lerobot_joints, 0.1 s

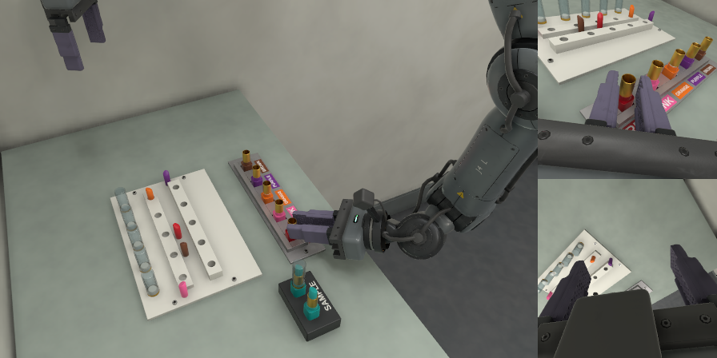R joints 28 -14 -26 69 2 -100 27, 534 22 265, 0 0 -100, 0 -100 0, 94. L joints -33 17 -45 54 54 46 -139, 127 219 49, 94 -23 -25, -23 -97 0, 22. Torso joints 676. Base. Camera 108 760 668, 9 -72 -69, -99 -11 -1
{"right_j1.pos": 27.7, "right_j2.pos": -14.1, "right_j3.pos": -25.6, "right_j4.pos": 68.7, "right_j5.pos": 2.3, "right_j6.pos": -99.6, "right_j7.pos": 26.7, "right_grip.pos": 100, "left_j1.pos": -33.0, "left_j2.pos": 17.2, "left_j3.pos": -44.6, "left_j4.pos": 54.3, "left_j5.pos": 54.2, "left_j6.pos": 46.3, "left_j7.pos": -139.3, "left_grip.pos": 24, "t1.pos": 676.1, "forward.pos": 0.0, "left.pos": 0.0, "turn_left.pos": 0.0}

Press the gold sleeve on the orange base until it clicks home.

{"right_j1.pos": 27.7, "right_j2.pos": -14.2, "right_j3.pos": -25.7, "right_j4.pos": 68.6, "right_j5.pos": 2.3, "right_j6.pos": -99.5, "right_j7.pos": 26.8, "right_grip.pos": 100, "left_j1.pos": -34.6, "left_j2.pos": 20.1, "left_j3.pos": -46.4, "left_j4.pos": 59.6, "left_j5.pos": 55.0, "left_j6.pos": 43.4, "left_j7.pos": -140.3, "left_grip.pos": 24, "t1.pos": 676.4, "forward.pos": 0.0, "left.pos": 0.0, "turn_left.pos": 0.0}
